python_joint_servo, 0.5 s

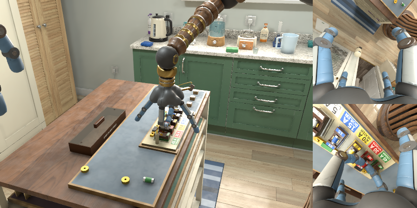R joints 41 75 -122 112 62 -67 -17, 525 -129 69, 0 1 -100, -15 99 1, 8, tips 0 -13 163, 122 0 174, 0 14 162, -129 0 171. L joints -19 101 81 112 -104 -94 -5, 522 553 510, 0 0 -100, 0 -100 0, 195, tips 0 110 179, 110 0 179, 0 -110 179, -110 0 179. Torso joints 566. Base. Camera 92 719 664, 44 -77 -46, -87 -48 -2
right.servo_j([0.717, 1.313, -2.132, 1.959, 1.083, -1.176, -0.304])
right.gripper.move(0.008)
right.move_thumb(0.000, -0.013, 0.163)
right.move_index(0.122, 0.000, 0.174)
right.move_middle(0.000, 0.014, 0.162)
right.move_ring(-0.129, 0.000, 0.171)
left.servo_j([-0.325, 1.767, 1.416, 1.953, -1.809, -1.638, -0.080])
left.gripper.move(0.195)
left.move_thumb(0.000, 0.110, 0.179)
left.move_index(0.110, 0.000, 0.179)
left.move_middle(0.000, -0.110, 0.179)
left.move_ring(-0.110, 0.000, 0.179)
torso.move(0.566)
base.move(0.000, 0.000, 0.000)

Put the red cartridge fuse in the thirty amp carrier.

right.servo_j([0.711, 1.301, -2.138, 1.939, 1.081, -1.176, -0.303])
right.gripper.move(0.000)
right.move_thumb(0.000, -0.011, 0.161)
right.move_index(0.121, 0.000, 0.175)
right.move_middle(0.000, 0.011, 0.160)
